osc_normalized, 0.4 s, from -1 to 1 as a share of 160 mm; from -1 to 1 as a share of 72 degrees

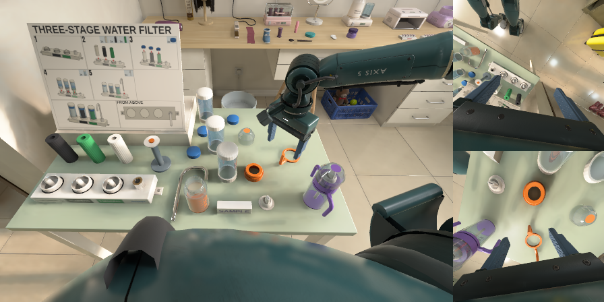R 404 -295 105, -1 -3 -100, 92 38 -3, 80. L 322 328 418, 0 0 -100, 0 100 0, 110. Base. Head -19 50. Camera 103 -25 518, 61 -21 -76, -32 -95 0

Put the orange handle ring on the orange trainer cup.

[0.007, -0.046, -0.036, 0.016, 0.001, 0.002, -0.45, 0.000, 0.000, 0.000, 0.000, 0.000, 0.000, -1.00, 0.000, 0.000, 0.000, 0.000, 0.000]
